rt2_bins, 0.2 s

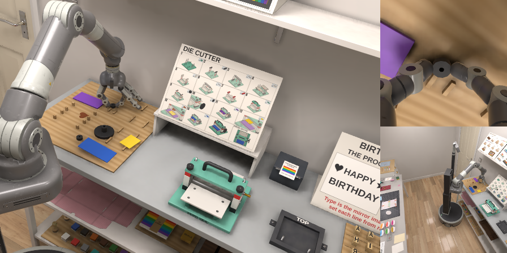R 500 478 33, 3 -1 -100, 92 -39 4, 21, tips 0 -26 176, 30 121 160, 0 18 177, -30 117 164. Camera 45 -854 1011, 45 66 -60, 88 -46 15

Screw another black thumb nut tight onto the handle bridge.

0 126 126 140 128 128 128 246 128 128 128 128 124 131 128 128 128 128 123 131
